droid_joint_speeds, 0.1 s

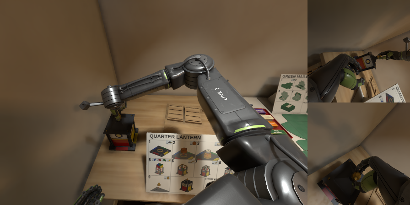R joints 100 22 -108 99 59 -75 97, 537 -56 231, 0 0 -100, 98 -19 0, 30, tips 16 24 125, 24 70 125, 6 69 125, -10 42 57, -22 42 51. L joints -49 11 -4 125 117 -21 -11, 272 100 151, 42 -90 8, -88 -39 26, 26, tips 15 -27 124, 21 -67 125, 4 -67 126, -12 -68 122, -27 -70 109. Torso joints 462. Base. Camera 96 -38 678, 67 -34 -66, -45 -89 0

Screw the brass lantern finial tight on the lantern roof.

[0.23, 0.46, -0.28, -0.01, 0.51, 1.58, -2.09, 0.66, 0.000, 0.000, 0.000, 0.000, 0.000, 0.000, 0.000, 0.000, 0.000, 0.000, 0.000, 0.000, 0.012, -0.015, 0.023, -0.02, 0.04, -0.01, 0.06, -0.02, 0.05, 0.04, 0.73, 0.000, 0.000, 0.000, 0.000, 0.000, 0.000, 0.000, 0.000, 0.000, 0.000, 0.000, 0.000, 0.000, 0.000, 0.000, -0.015, 0.000, 0.000, 0.00]
